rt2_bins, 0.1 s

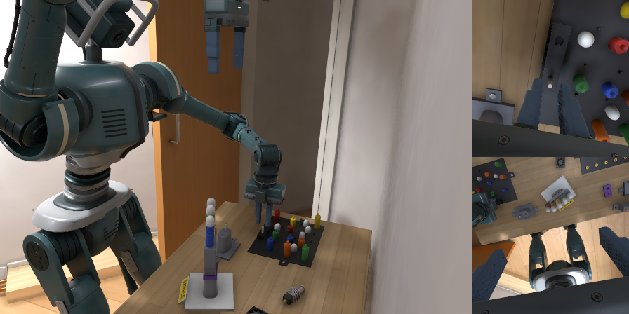R 413 -50 533, 0 0 -100, 0 -100 0, 110. L 429 207 58, -1 0 -100, 100 -1 -1, 19. Base. Camera 721 -747 596, -36 88 -32, 92 38 3

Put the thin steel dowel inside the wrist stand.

0 128 128 128 128 128 128 0 128 128 123 128 126 128 211 128 128 128
